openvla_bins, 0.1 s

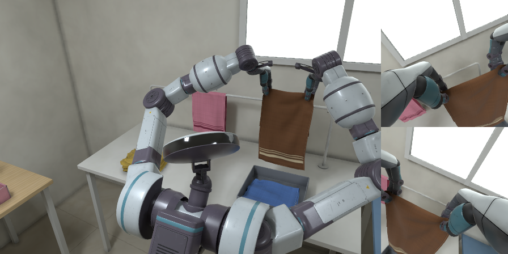R 536 -144 1335, -5 76 65, 45 -57 69, 0, tips 21 48 153, 30 66 155, 6 62 154. L 370 -175 1416, 30 83 48, -44 56 -70, 0, tips 21 -50 152, 29 -68 155, 6 -65 154. Base. Camera 1816, -4 -90 -44

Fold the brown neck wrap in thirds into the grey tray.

128 128 128 128 128 128 0 128 128 128 128 128 128 128 128 128 128 128 128 128 128 128 0 128 128 128 128 128 128 128 128 128 128 128 128
